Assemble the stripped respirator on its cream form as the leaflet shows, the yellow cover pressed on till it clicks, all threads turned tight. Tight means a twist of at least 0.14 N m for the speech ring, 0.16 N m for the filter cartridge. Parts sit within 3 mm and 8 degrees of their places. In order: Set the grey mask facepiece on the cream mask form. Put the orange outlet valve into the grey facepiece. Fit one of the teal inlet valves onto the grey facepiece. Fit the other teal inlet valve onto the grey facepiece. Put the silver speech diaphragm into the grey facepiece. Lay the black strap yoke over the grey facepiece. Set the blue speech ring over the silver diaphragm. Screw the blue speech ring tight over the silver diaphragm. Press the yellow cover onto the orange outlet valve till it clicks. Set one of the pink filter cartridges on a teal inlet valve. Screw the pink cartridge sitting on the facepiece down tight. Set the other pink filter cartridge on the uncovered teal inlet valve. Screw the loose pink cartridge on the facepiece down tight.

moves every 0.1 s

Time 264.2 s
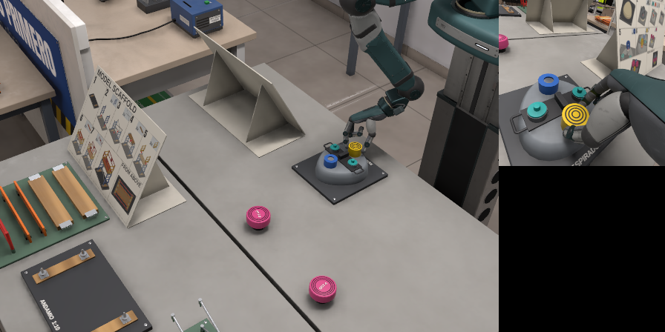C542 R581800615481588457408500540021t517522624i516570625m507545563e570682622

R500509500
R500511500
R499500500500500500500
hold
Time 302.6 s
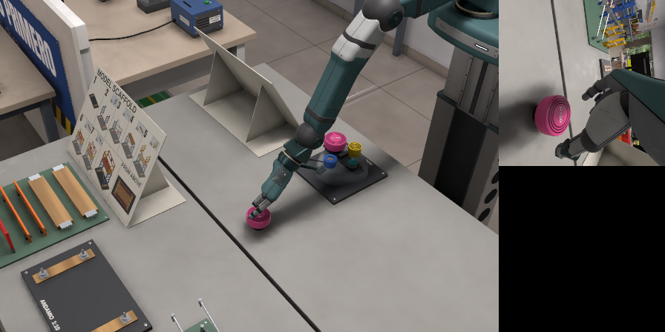C542 R508800551456587522456501410056t515498624i515595625m507543574e580677590

hold
hold
hold
R500505500
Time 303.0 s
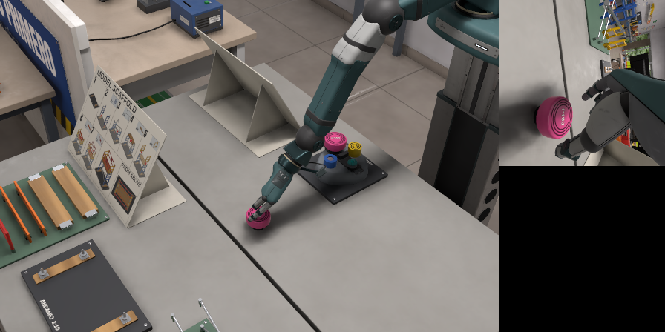C542 R508801550455587522457500410056t515498624i515595625m507543574e580678590

R500511500
R501514500500500499500
R500514499
R501513500
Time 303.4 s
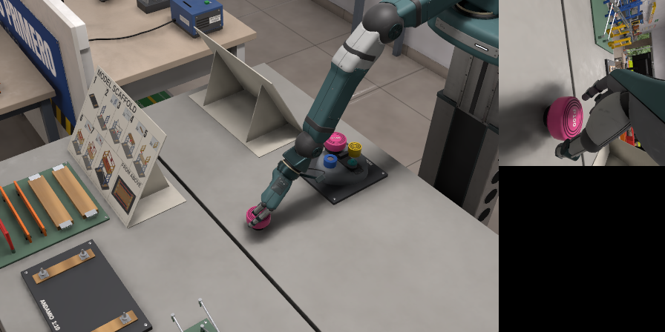C542 R508807550456587522457501410056t515498624i515595625m507543574e581684591

R501510500
R500506500
hold
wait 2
Rt500506500i500495500
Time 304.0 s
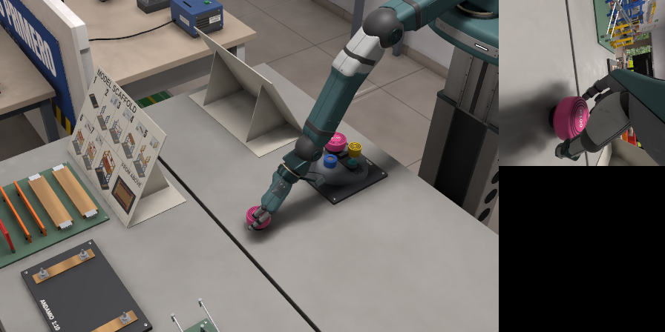C542 R508809550456587522457500410056t515499624i515595625m507543574e582688591

hold
hold
Rt500505500i500496500
Rt500505500i500495500
Rt500505500
